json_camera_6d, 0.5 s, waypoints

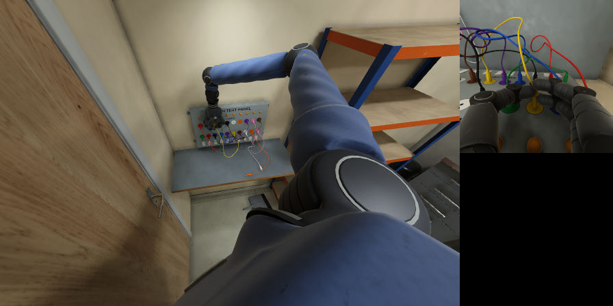R -108 -176 1074, -3 62 79, -99 11 -12, 0, tips 0 -13 159, 15 3 159, -15 12 161. Base. Head -44 46. Camera 914, 0 -69 -73
{"arm": {"position": [-0.108, -0.176, 1.074], "rotation": [0.163, 0.779, -0.605, -0.986, 0.110, -0.124], "gripper": 0.000, "thumb": [0.000, -0.013, 0.159], "index": [0.015, 0.003, 0.159], "middle": [-0.015, 0.012, 0.161]}, "base": [0.000, 0.000, 0.000], "head": [-0.772, 0.809]}

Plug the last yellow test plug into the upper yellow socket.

{"arm": {"position": [-0.110, -0.186, 1.082], "rotation": [0.159, 0.780, -0.605, -0.987, 0.107, -0.121], "gripper": 0.000, "thumb": [0.000, 0.008, 0.145], "index": [0.015, -0.010, 0.150], "middle": [-0.015, -0.009, 0.150]}, "base": [0.000, 0.000, 0.000], "head": [-0.772, 0.808]}
